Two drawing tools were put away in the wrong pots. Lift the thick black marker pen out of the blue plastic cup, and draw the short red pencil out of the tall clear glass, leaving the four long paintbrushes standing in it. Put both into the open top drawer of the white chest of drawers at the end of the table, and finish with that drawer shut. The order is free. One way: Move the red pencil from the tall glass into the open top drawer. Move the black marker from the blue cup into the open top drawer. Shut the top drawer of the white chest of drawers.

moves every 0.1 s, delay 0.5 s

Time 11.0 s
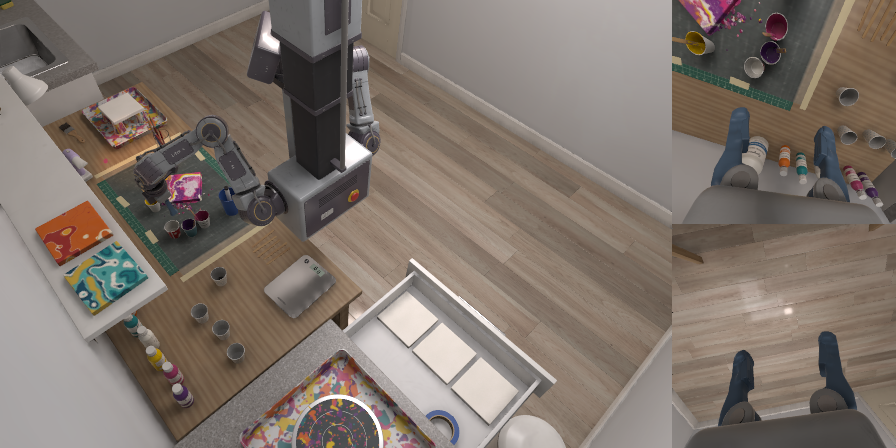C552 R480794647485599499428489568072e514725588 L359808508500599513571509430072e411731514

hold
Le501496495
Le503491488
Le505487481
R500500500500500500460 L500500501500500500466e506485477
R499500500500502501460 L501500502501499500500e505488481
R497501501500504502460 L503499506502497500500
R493501501500509505461 L505499511504495499500
R490502502500513507500 L507498517506492498500
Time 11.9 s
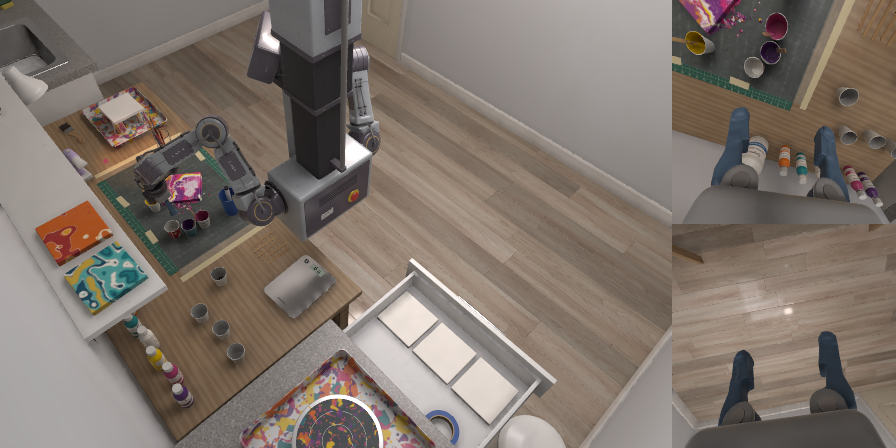C552 R480794647485599499428489568072e514725588 L359808508500599513571509430072e412731512

R486503503500517509500 L509498522508489497500
R484503503500520511500 L511498526510487497500
R483504504500522512500 L512498528511486497500
R483503504500523512500 L513497529511486497500
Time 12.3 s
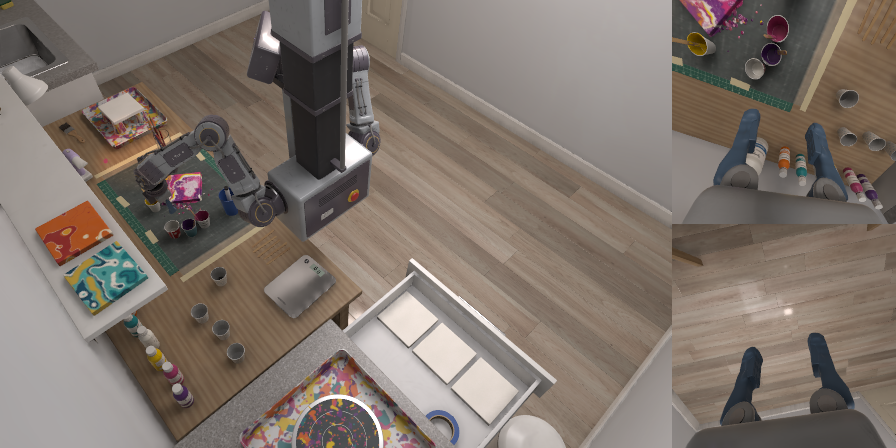C552 R480795647484599500429489570047e514725588 L359808509500599514572510431047e413727506

R483504504500523512500 L512497529511486497500
R482503504501522512500 L512497529511486497500
R483503504501522513500 L512497529511486497500
R483503504500522513500 L512498529511485497500
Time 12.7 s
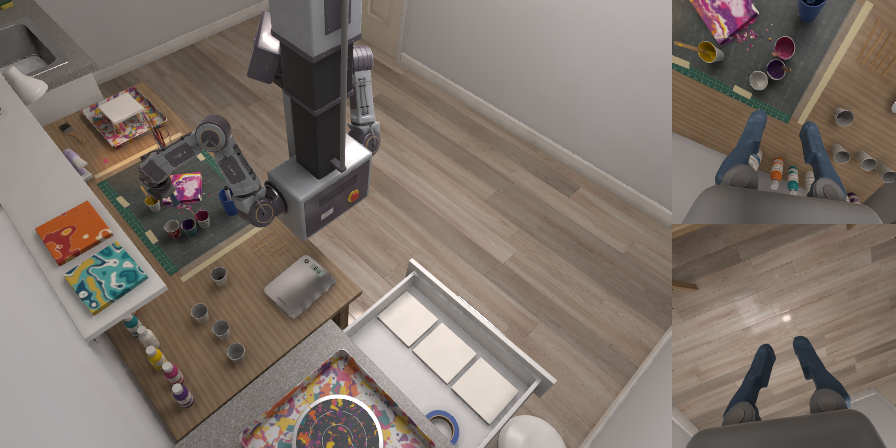C552 R476795648475597503444483581021e517726589 L362807515500597523580513441038e415725504

R483503504500523513500 L512498529511485497500
R483504504500523512500 L512498529512485497500
R483503504500523512500 L512497528512486497500
R484503505500523512500 L511497528511486497500e509499502
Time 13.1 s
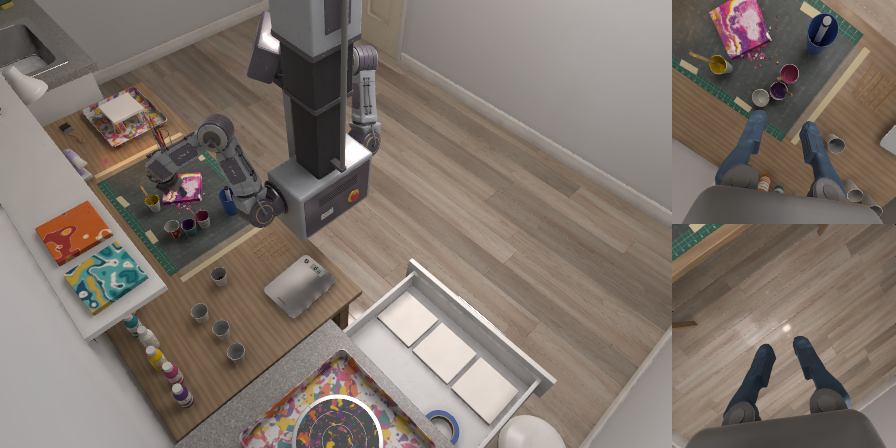C552 R470797650464593511468477592021e520726591 L366807524499594534588517456038e417723503

R484503505500523512500 L512497529511486497500e509499504
R484503505501523512500 L512497529511486497500e510499506
R484503504501522512500 L512497529511486497500
R484503504501522512500 L511497528511486497500
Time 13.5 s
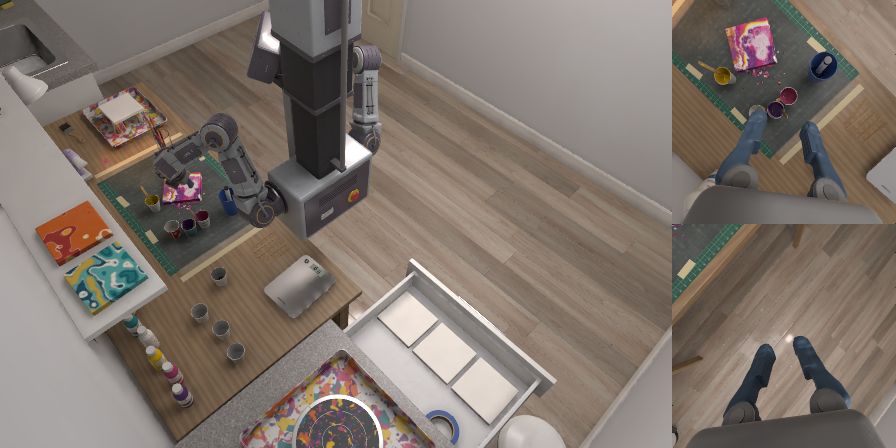C552 R465798651456587521495474597021e523726591 L369806533496590544594518472038e420722502

R484503504500522513500 L511497528511485497500
R484503505500523513500 L511497528512485497500
R484504505500523513500 L512497528512486497500
R484504504500523512500 L512497528511486497500
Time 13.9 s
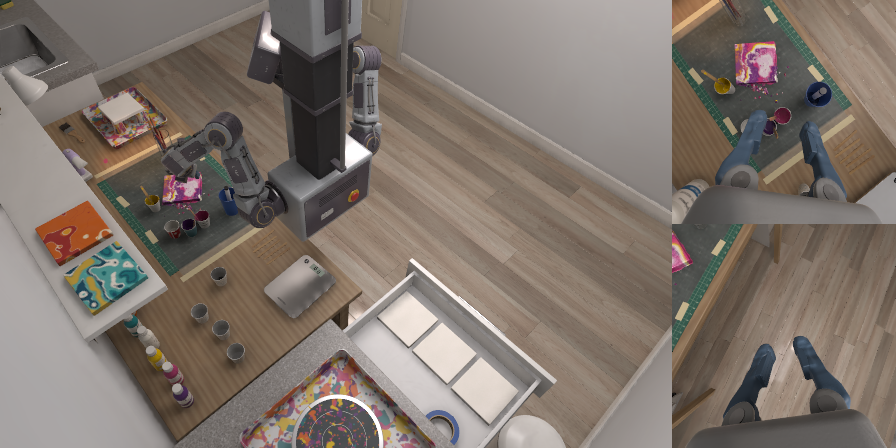C552 R460799652452581533522475594021e523727592 L373805542491584553598517489038e422722503

R484503504501522512500 L512497528511486497500e512501507
R485503504501522512500 L511497528511486497500e513501508
R485503504501522512500 L511497528511486497500e512501505
R485504504500522512500e481508505 L511497528511486497500e511501504
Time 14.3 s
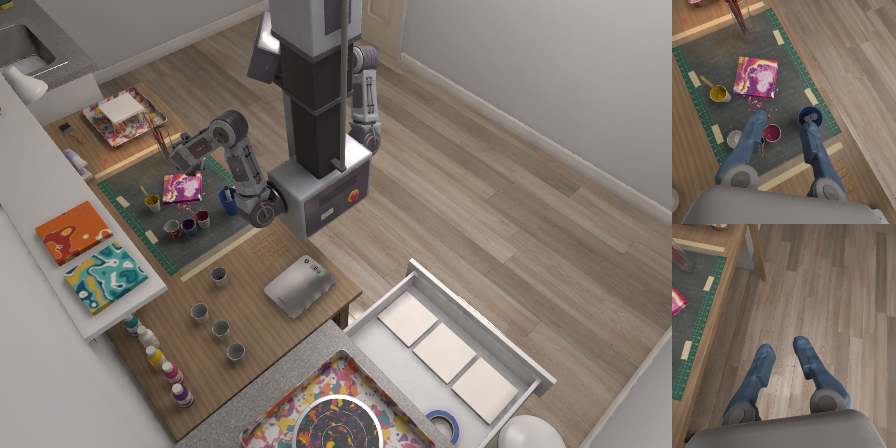C552 R455800654451575545547480586021e521727593 L376804551485578561599514507038e426721505

R485503504500521511500e487513513 L511497526511486497500e508500501
R487503504500519510500e498521525 L510497523510488497500e506499500
R490502503500516508500e505524529 L508498518508490498500e503499499
R494502502500512506500e507523526 L505498513e501500499
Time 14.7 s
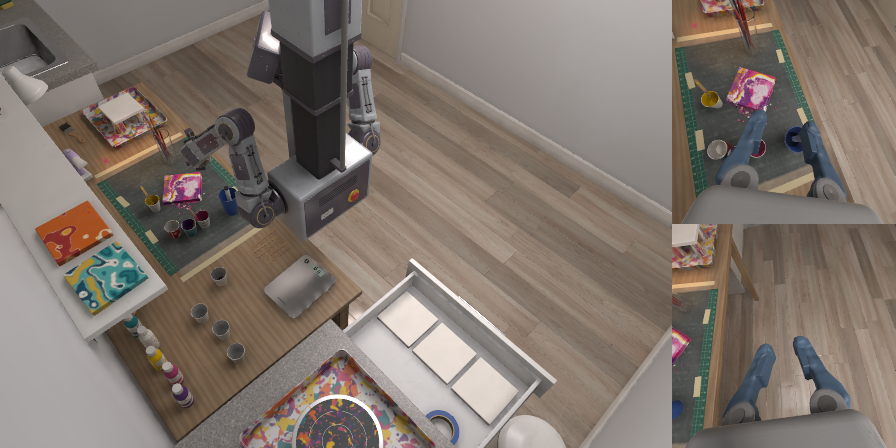C552 R450801655454568556569487572021e515728593 L380803560477571567597509523038e430722507

Re505516517 L503499508503496499500e500500499
R499500501 Le499500499
L501500502501499500500
L500500500
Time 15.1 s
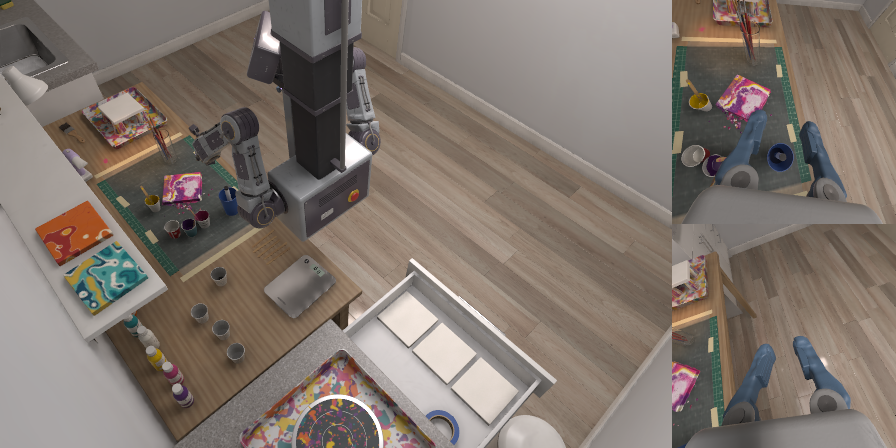C552 R445802656460563566584496555021e511731596 L383803568470564571593502537038e433722508

L500500500
hold
hold
B500497504
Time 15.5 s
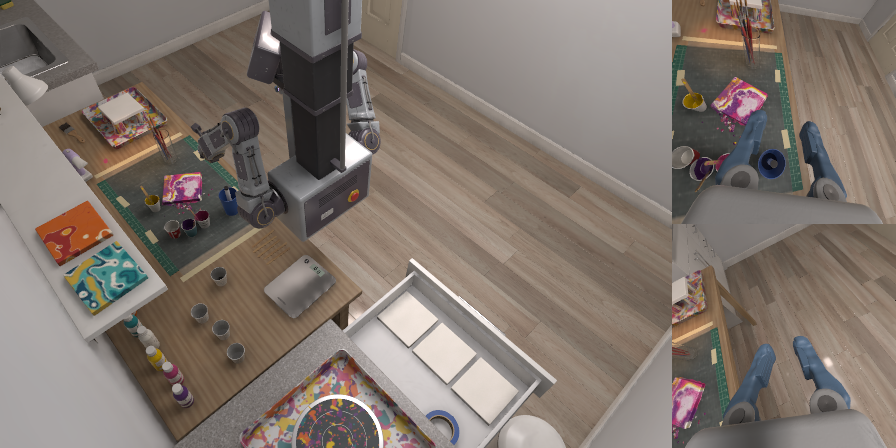C552 R444802657462562569588500548021e513737603 L384802571467562571591500542038e433722508

B501492510
B502486519
B504479526
B505473534
B506468541
B507463549
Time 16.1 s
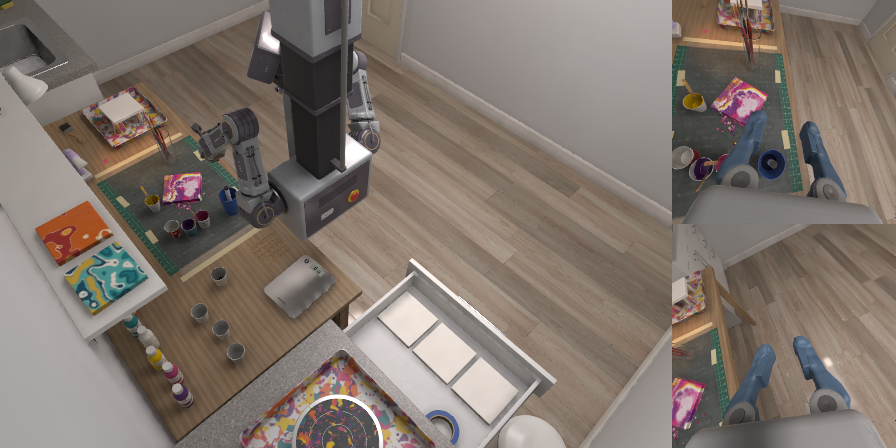C552 R444802657462562569588500548021e513737603 L384802571467562571591500542038e433722508

B508458555
B509453561
B510449566
B512445572
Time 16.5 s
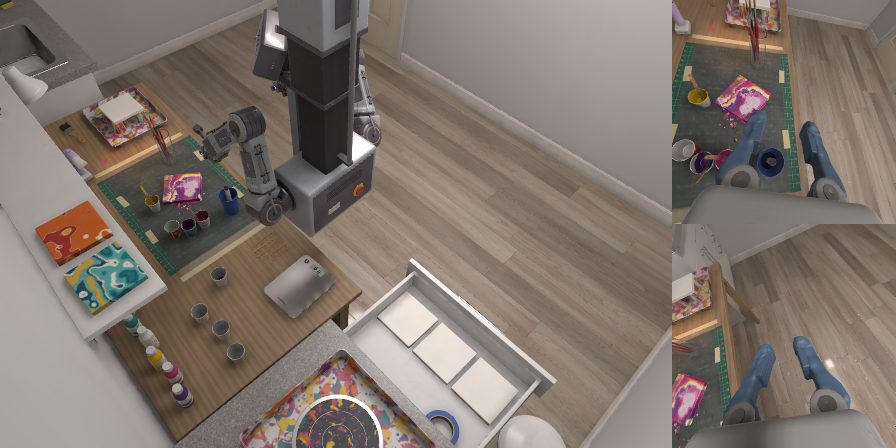C552 R439802660458562566584500554021e511737611 L385802569462561569588500548038e439722510

B513441576
B514439580
B514437583
B514435586
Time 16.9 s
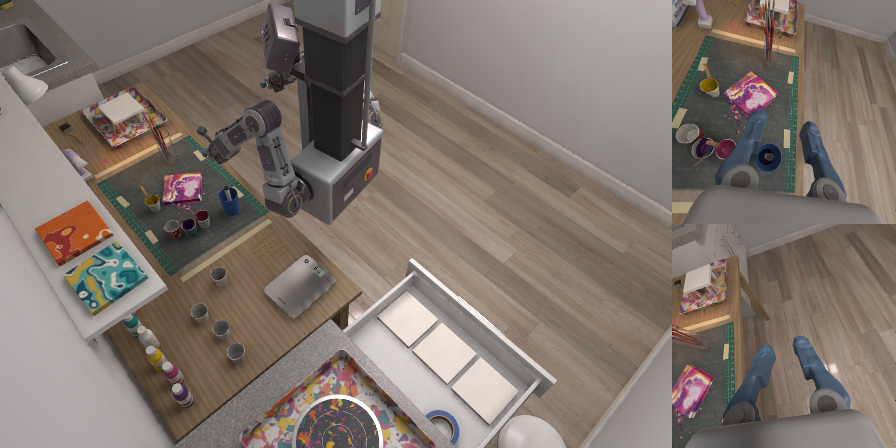C552 R427802664448562559575500566021e506737627 L388802567452561562579500561038e449722516

B515433587
B515432588
B516432589
B515433589
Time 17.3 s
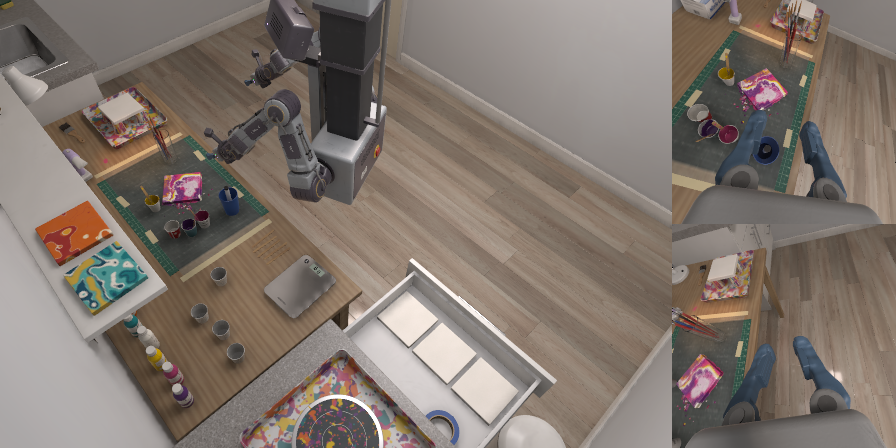C552 R409802668437562547559500581021e494737649 L392802565440561551564500576038e463722528

B515434587
B514435585
B514436583
B514439580
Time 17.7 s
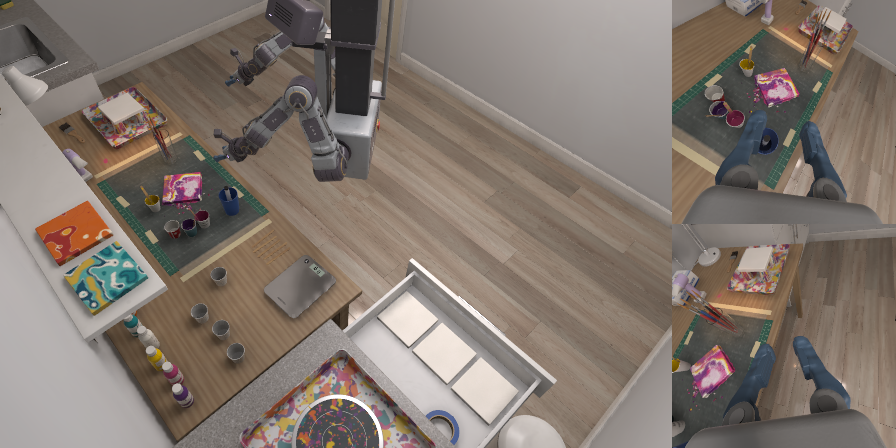C552 R388802667427562530537500593021e475737669 L397802563429561534544500590038e475722545

B513442576
B511446571
B510449566
B509454560
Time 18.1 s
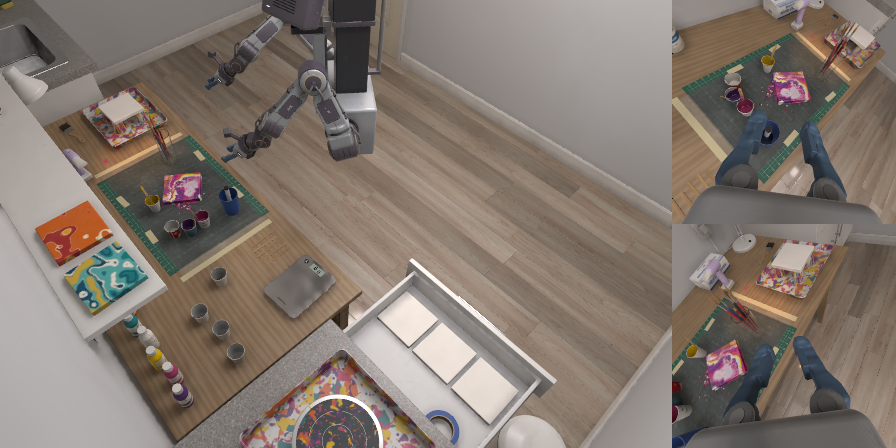C552 R368802661422562511513500599021e452737685 L403802562423561516520500598038e482722564

B508458554
B507463548
B506468541
B505474534
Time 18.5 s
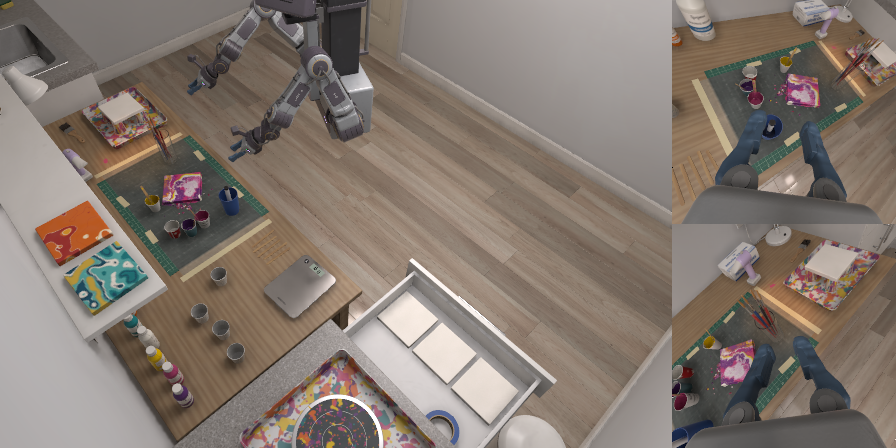C552 R352802652422562493491500600021e428737693 L407802563421561498498500600038e484722582

B503481526
B502487518
B501492510
hold
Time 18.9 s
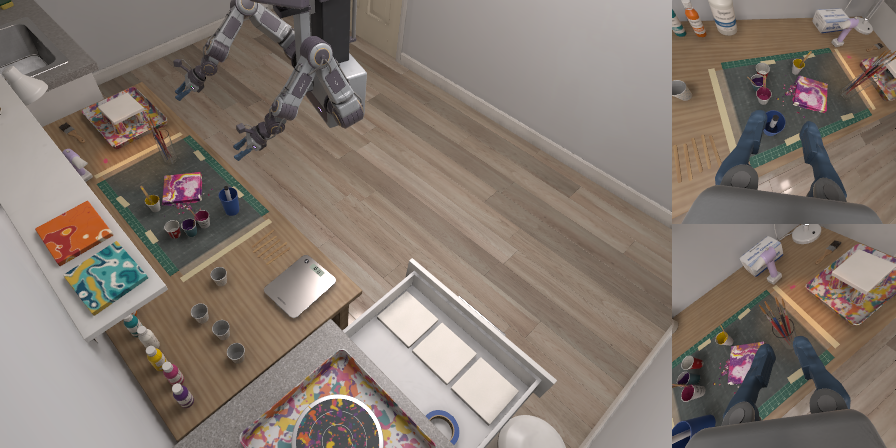C552 R342802643424562481475500597021e411737696 L411802564422561486482500598038e484722596

hold
hold
hold
hold
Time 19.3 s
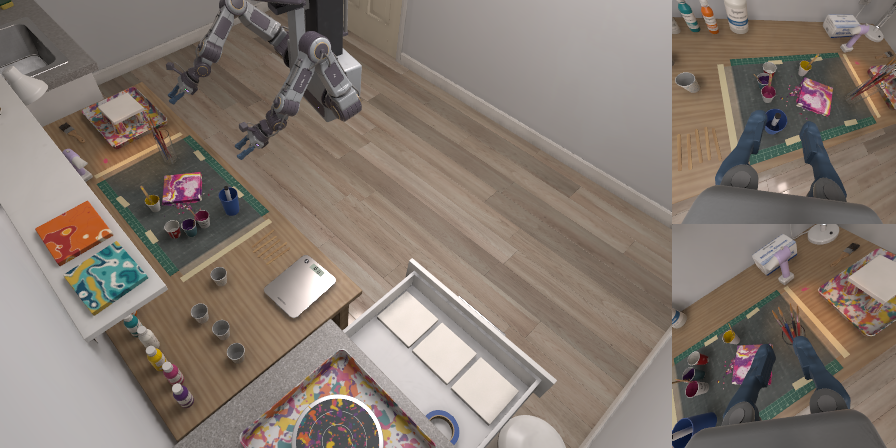C552 R337802638425562475467500595021e402737696 L412802564424561479474500597038e483722602

R499504500 L499506500
R498509500e493508502 L499513500e495503488
R496517500e488514502 L497525501e490507475
R495524501e486518501 L496535501e485512465
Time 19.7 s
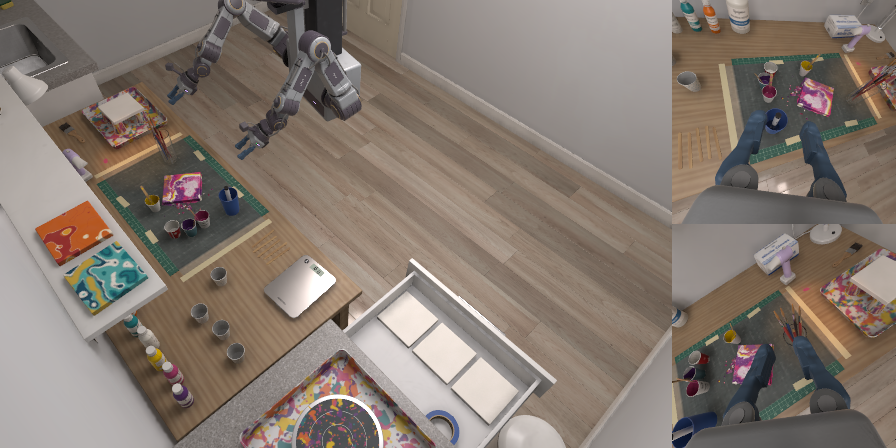C552 R337802638426562474467500594021e401737697 L412802564424562479473500596038e482722603

R494531501e485519498 L495543501e477518465
R493534501e484522499 L494548501
R493535500e483525500 L494550501e467529472
R493535501e484526500 L494550501e470533468
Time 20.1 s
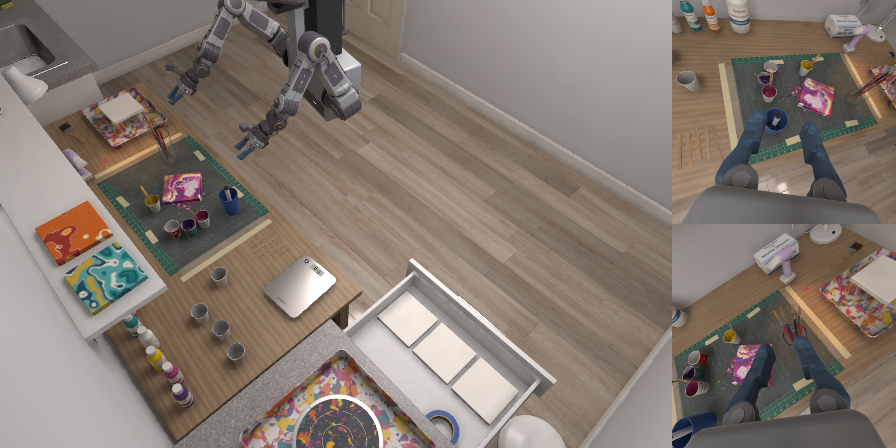C552 R337803638426562474467500594021e400738697 L412804564424561479473500596038e482722602

R493535501e485527501 L494549501e474535466
R494533501e486526502 L495547501e480536463
R495527501 L496539501e486532468
R496520501 L498530501e491526474
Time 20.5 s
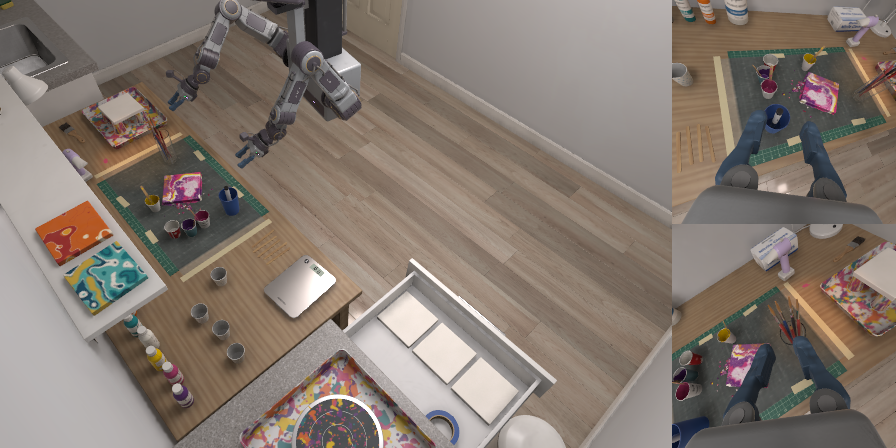C552 R335811638426562474467500594021e396744696 L410815565424561479473500596038e475727592

R498512500 L499518500e495516484
hold
hold
hold
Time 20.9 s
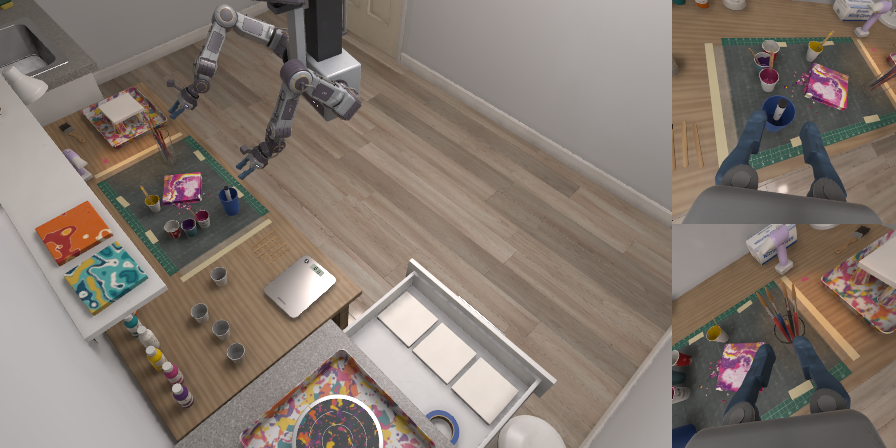C552 R333822638426562474467500594021e391752696 L408831565424561479473500596038e467737582

hold
R494505498500499500500 L494504499e500506493
R488510496 L488510497e499514486
R479517493 L479517495500499500500e498524478
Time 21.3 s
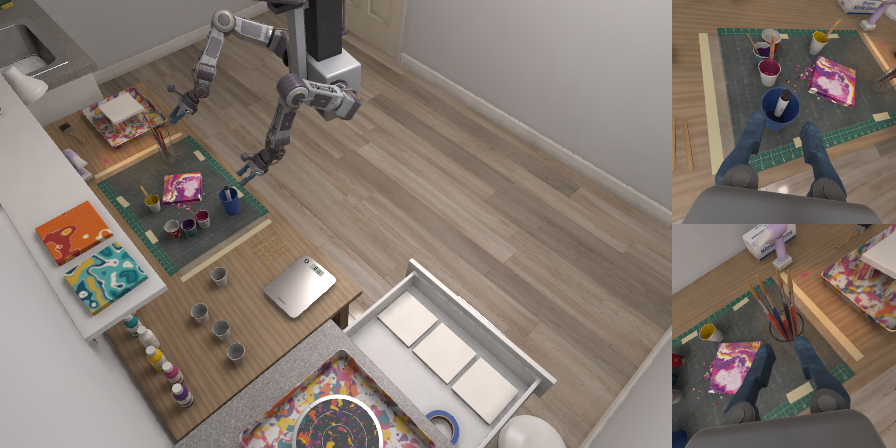C552 R332827638426562474467500594021e389756696 L408838565424561479473500596038e464744575

R474521491500498500500 L473522493e497532475
R473522490 L472522493e497533477
R475520491 L474521492
R479518492 L478518493
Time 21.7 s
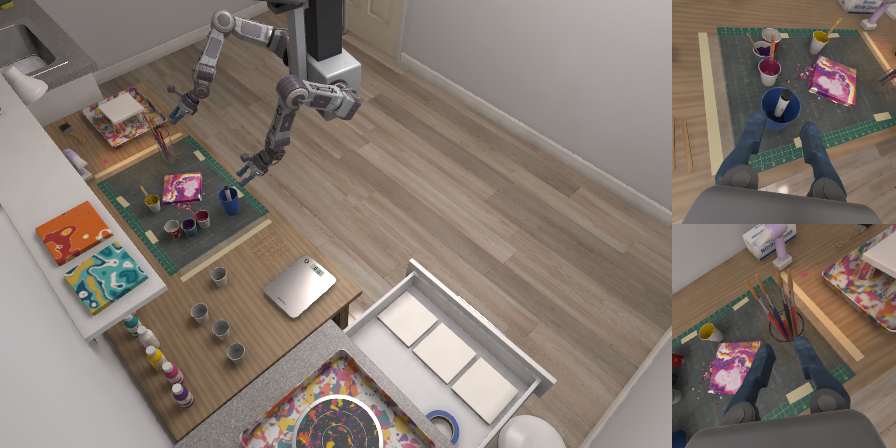C552 R331828638426562474467500594021e389756696 L407839565424561479473500596038e464744574

R481516493 L481516494e494523493
R484513494 L484513496e496520493
R487510496 L487511496e499517492
R492507497
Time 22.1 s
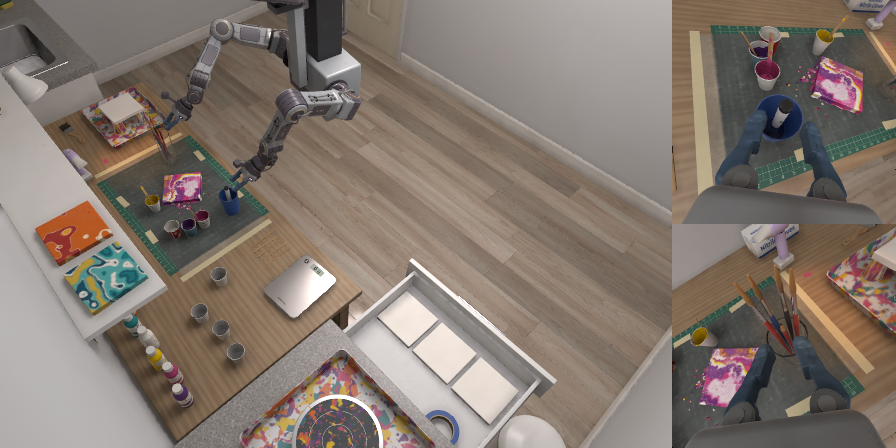C552 R323834635426562473465500594021e387762692 L399846563424562478472500596038e463752568

hold
hold
hold
R500500500
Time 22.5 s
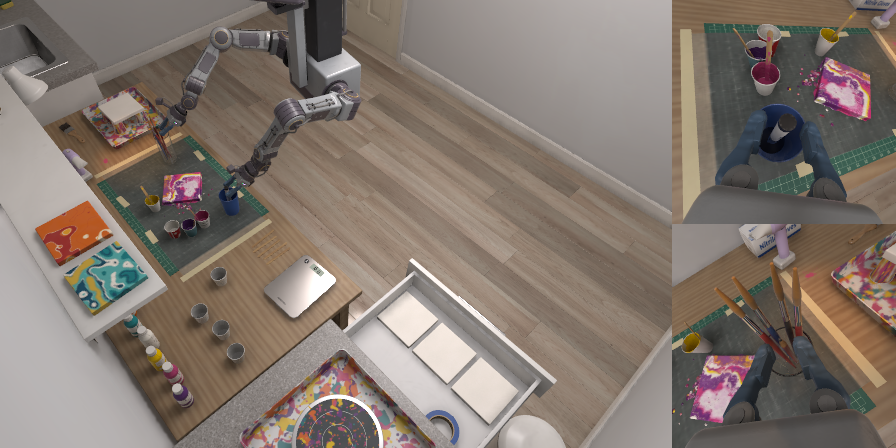C552 R317839633426562473465500594021e386768687 L393850561424562478472500596038e461760565

hold
R500500500499500500479 L500500500500500500462
hold
hold
R500500500500500500500
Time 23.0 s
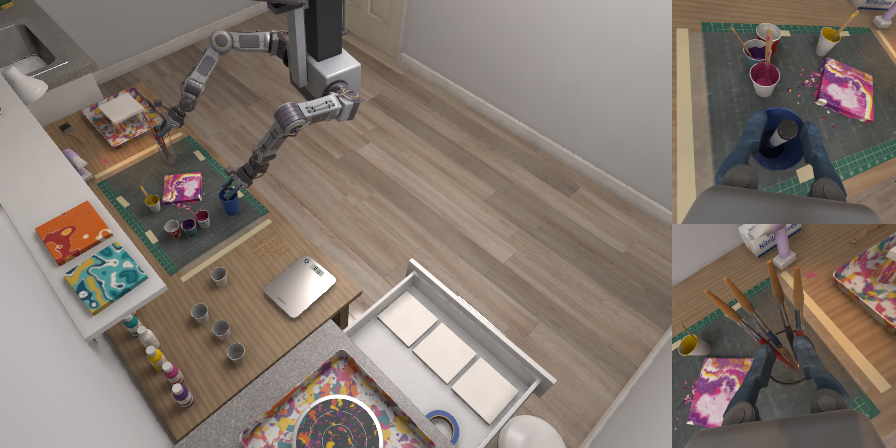C552 R316840632426562472465500594021e386770686 L392852561424561478472500596038e461763564

hold
hold
hold
hold
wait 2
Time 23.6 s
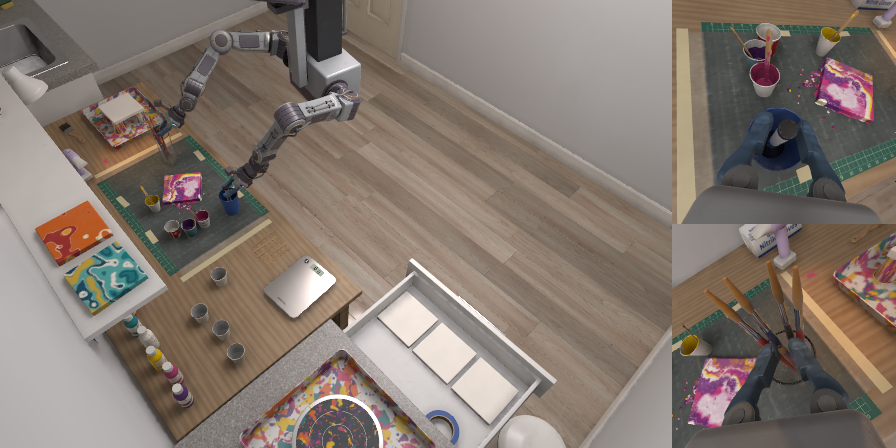C552 R316840632426561472465501594007e386770686 L392852561424561478472500596020e461763564

R500499500
R500497500 L500498500
R501492500 L500495500
R501483501 L500490500
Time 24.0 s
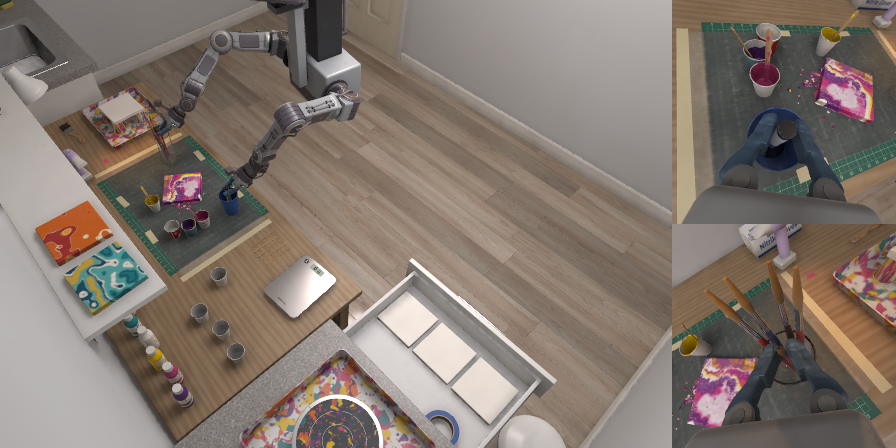C552 R316840632426561472465500594006e386770686 L392852561424561478472500596014e461763564

R501474501 L500484500
R501462501 L499478500
R501454500 L499473500
R501447500 L500467500
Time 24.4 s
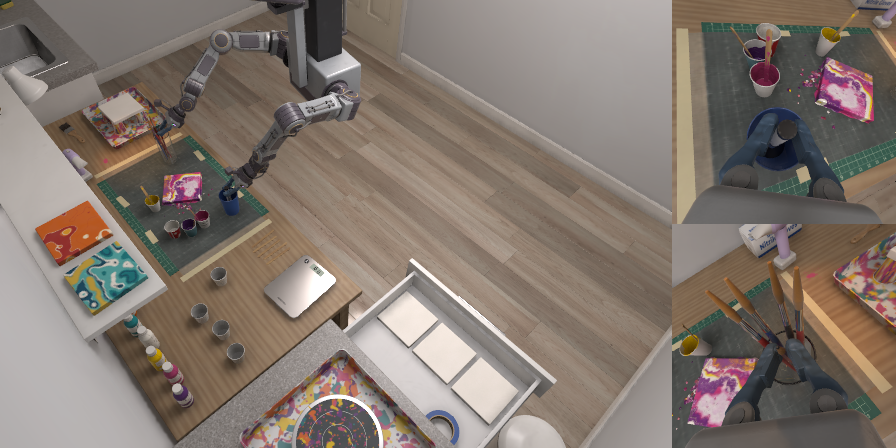C552 R316840632426561472465500594005e386770686 L392852561424561478472500596014e461763564

R500444500 L500463500
R500442500 L500461500
R500442501 L500461500
R503444502 L500460500
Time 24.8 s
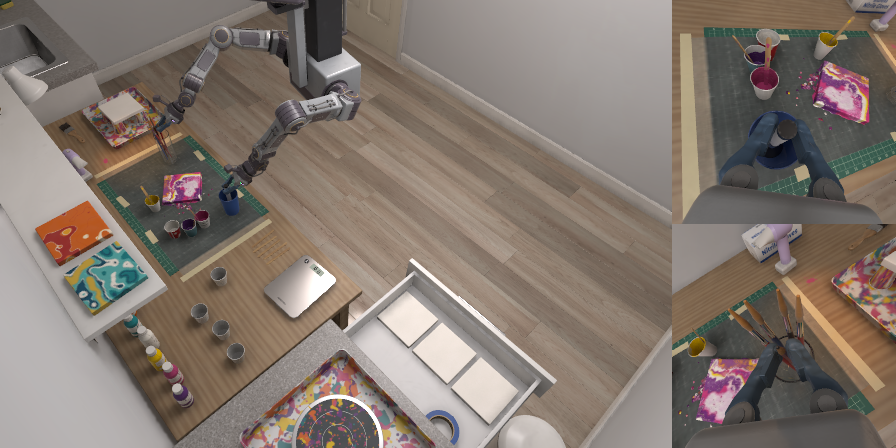C552 R316833633426561472465500594005e387765688 L392848561424561478472500596014e463760564

R508448505500499500500 L500460500e516473508
R518456511500498500500 L501460500500499500500
R530466518500496500500 L503461501500498500500
R540474525500495500500 L506462504500495500500
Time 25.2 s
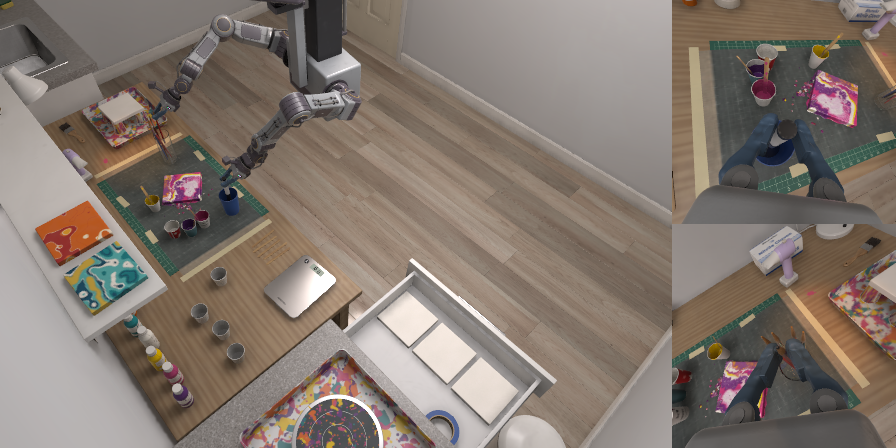C552 R316817633426561472465500594005e389756691 L392837561424561478472500596014e467752564

R547481529500494500500 L510462506500492500500
R549484531501493500500e521485552 L513463508500489500500e517477514
R549486530501493499500 L515465508500488500500e518485504
R541489525500494499500 L513472507500490500500e516496492
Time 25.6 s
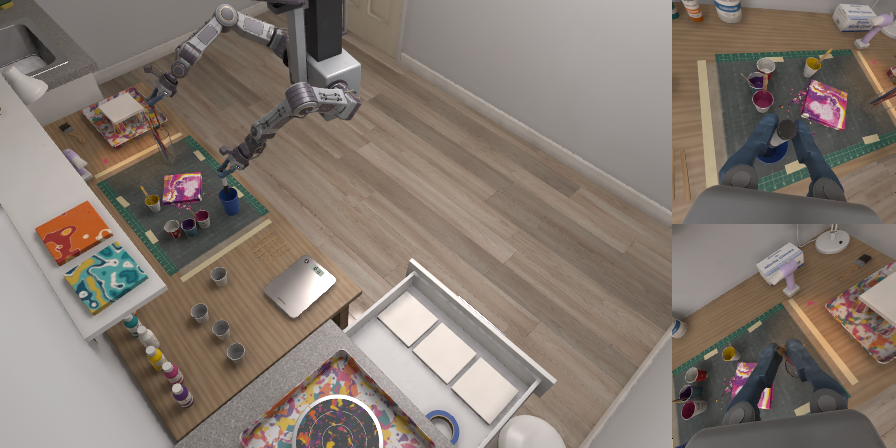C552 R319800634426561471464500593005e393748695 L392824561424561478472500596014e472743566

R531492519500496499500 L510479505500492500500e512505485
R518496511 L506487502e507507486
Le503506491
L501497500
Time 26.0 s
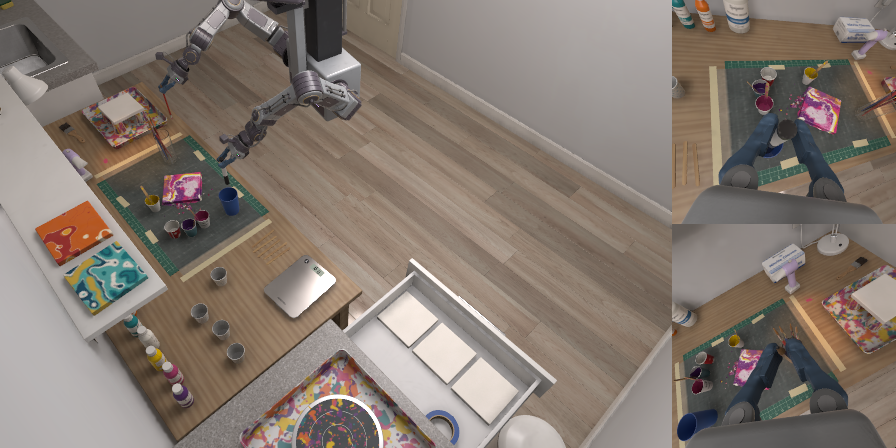C552 R332793642428561467459500591005e398742710 L394813562426561473466500594014e477735570

hold
hold
hold
B501502501
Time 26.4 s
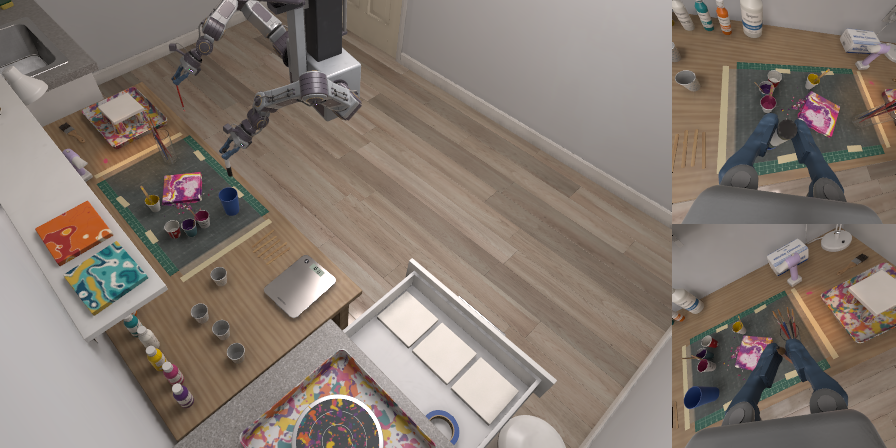C552 R343789649430561463454500589005e403741721 L398805564429562467457500590014e482735567

B503506504
B506512509
R501500499 B509519514
B512525519
B515532523
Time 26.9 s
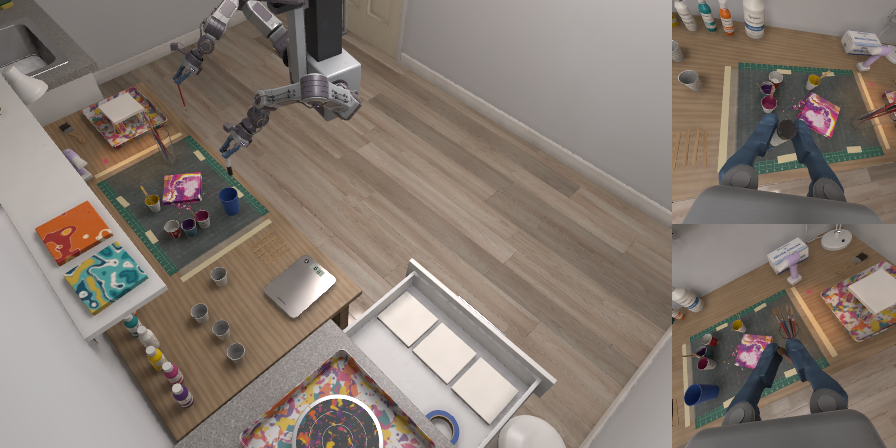C552 R343789649430561463454500589005e403741722 L398804564429562466457500590014e482736566

B517538528
B520543532
B522548536
B524553539
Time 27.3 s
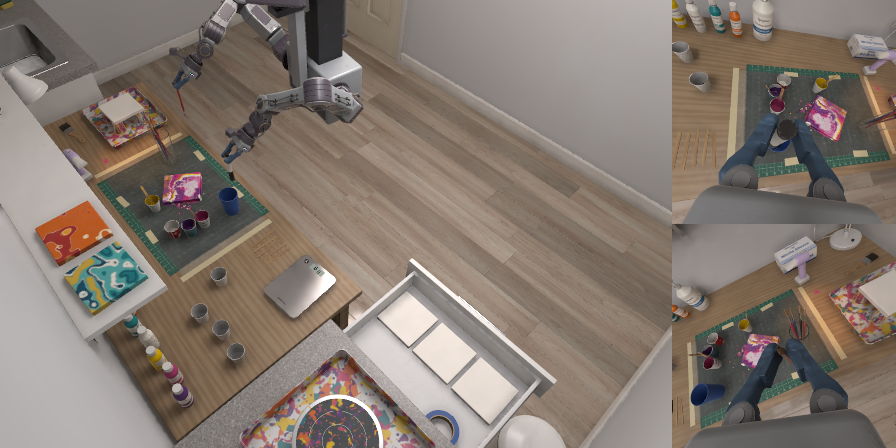C552 R344789639431561461451500587005e402741715 L401804556430561464454500589014e485736561

R500500499 B526557542
B527561545
B529564547
B529567549
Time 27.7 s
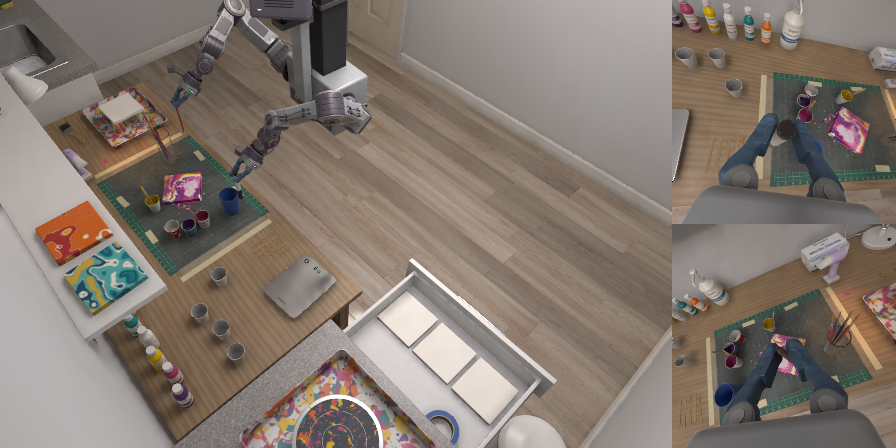C552 R349789610435562456444500583005e401741692 L413804531433561458447500585014e495736545

B530568550
B531569551
B531570552
B531570552
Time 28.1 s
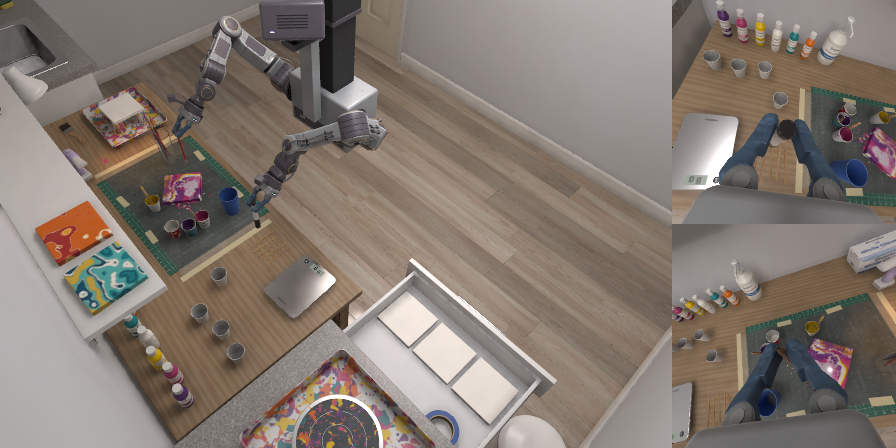C552 R360789567441561448434500575005e401741656 L433804497439561450437500578014e512736522

B530569551
B530568550
B529566548
B528563547
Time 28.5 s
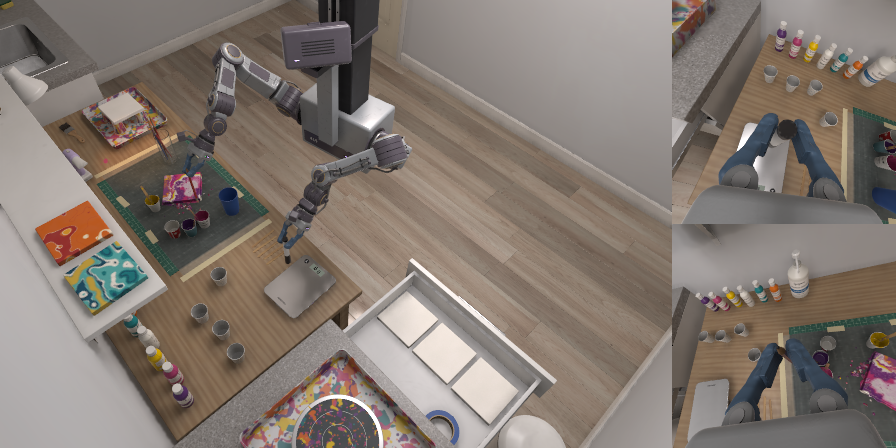C552 R380789519449561440424500565005e407740614 L462804461446561442426500568014e536736497

B526559544
B525555541
B523551538
B522546534
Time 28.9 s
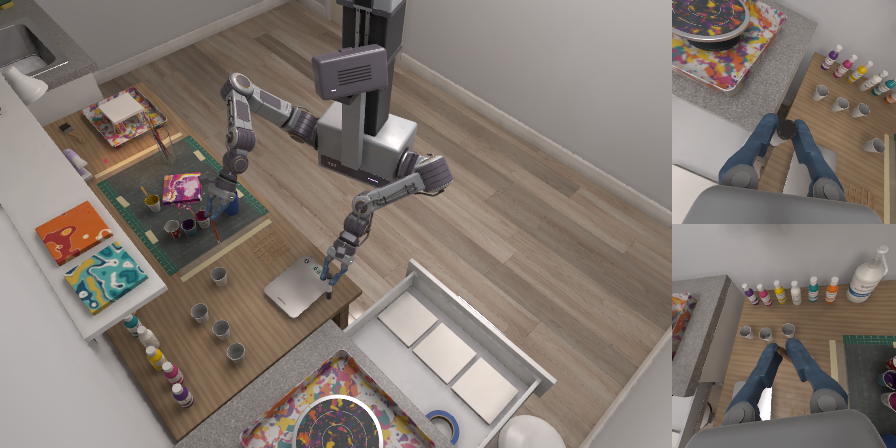C552 R406789475458561433415500553005e420740572 L496804428456561435417500556014e565736475

B519541530
B517535526
B514529522
B511523517
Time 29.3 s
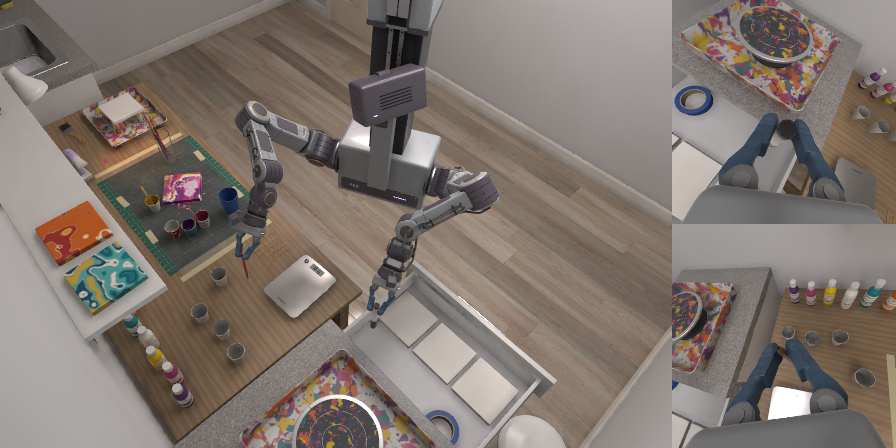C552 R434789440467562429410500543005e436740537 L529804405464561430411500546014e592736459

B507517512
B504510508
hold
hold
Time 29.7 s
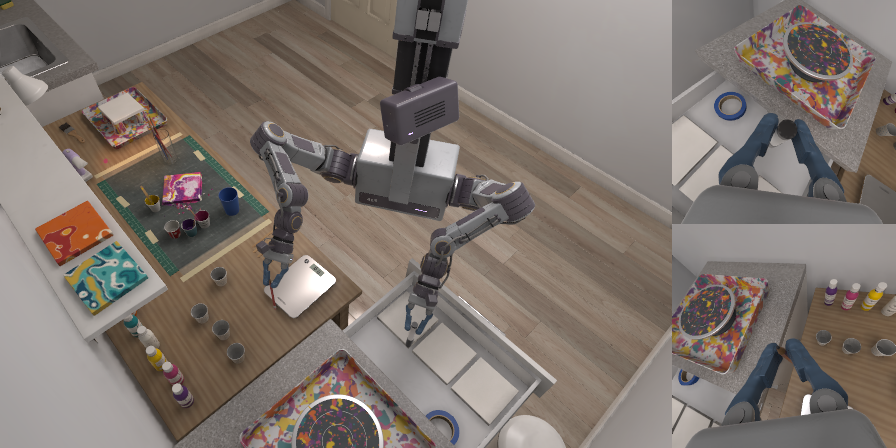C552 R455789418473561426406500535005e450740514 L553804392470561427407500538014e612736451

hold
hold
hold
R507502500502496504500 L501503500499504496500
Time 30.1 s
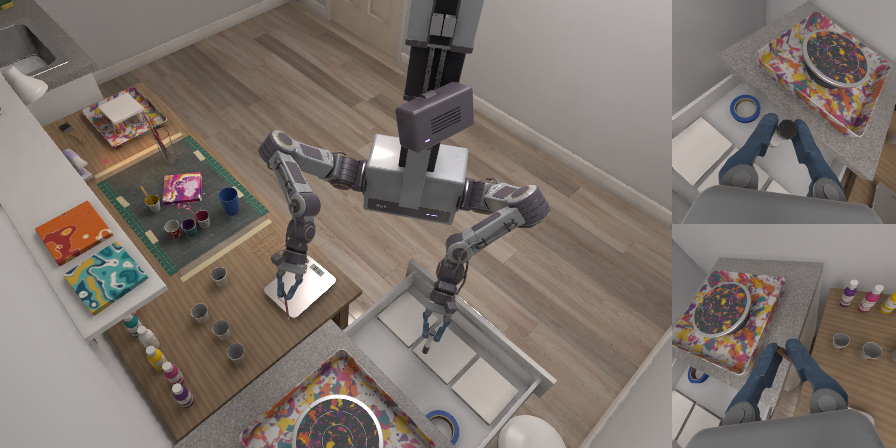C552 R464789411475561425405500532005e457740505 L562804387472562426406500535014e621736447

R517504501504491509500 L503507500497509491500
R534508502507482518500 L507513501495518482500
R548511503510474525500 L510519501492526474500
R558515504513468531500 L512523502491532468500
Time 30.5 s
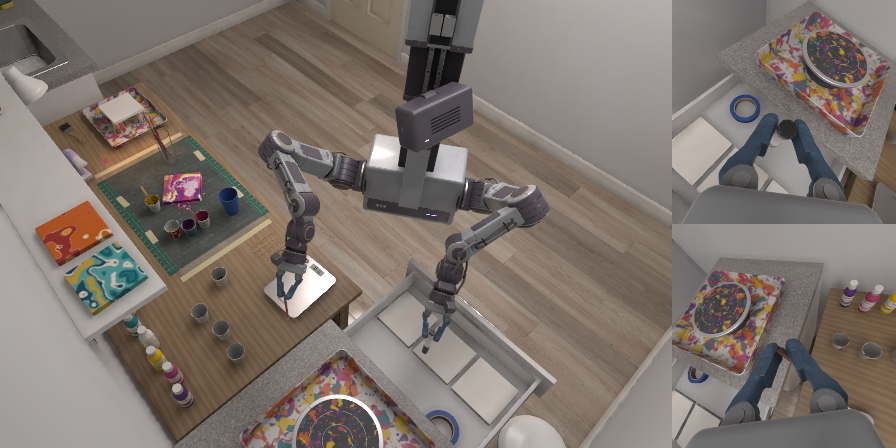C552 R463789411475561425405500532005e456741505 L562804388472561426406500535014e621736448

R563518504514464534500 L513526502489536465500
R565522504514462535500 L513527502489538464500
R565525504513461536500 L513527502488539463500
R563528504513461536500 L513527502488539464500
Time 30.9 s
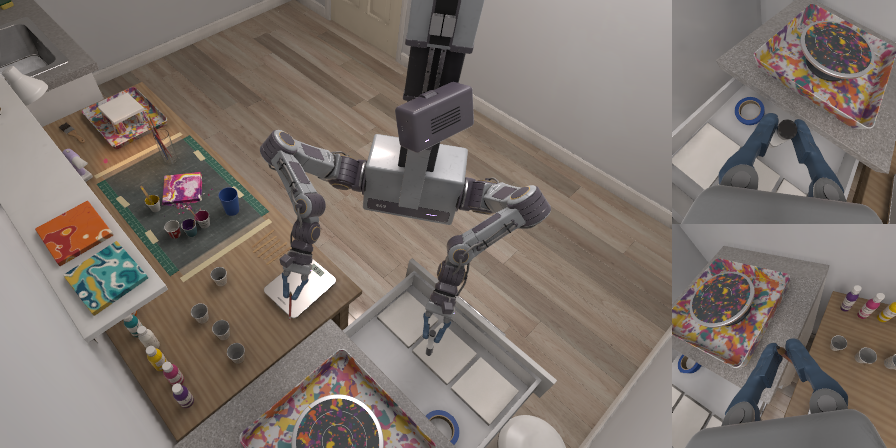C552 R469791411476562425403488521005e458739503 L563807388471562427411511545014e622736447

R562531505512461536500 L513527502487540464500
R560533504512460535500 L513527501487540465500
R559535504511460535500 L512527501486541466500
R557537504511459535500 L511527501486541466500
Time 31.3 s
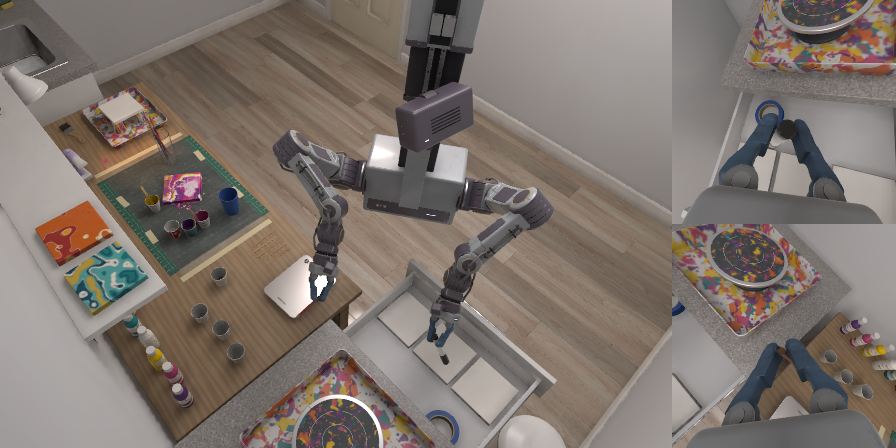C552 R489796412481565426413454481005e468733496 L567814388468565431444546569014e624737446

R556538504510459534500 L511527502486541467500
R553540504509459534500 L511527502486542467500
R551541504508458534500 L511527502485542468500
R549543504508458534500 L510527501485543468500
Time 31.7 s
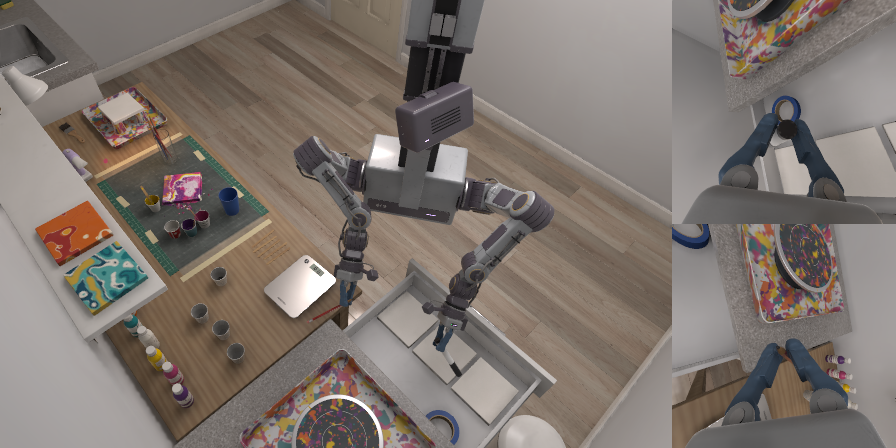C552 R508806414486568428453432445005e483730487 L571823389466569436497567574014e624739445

R547545504508457534500e537530474 L510526501485543469500
R543546504507457533500e522539469 L509527501485543469500
R540548504506456533500e510548466 L508527501484544470500
R535549503505457532500e504552467 L507527501484544471500
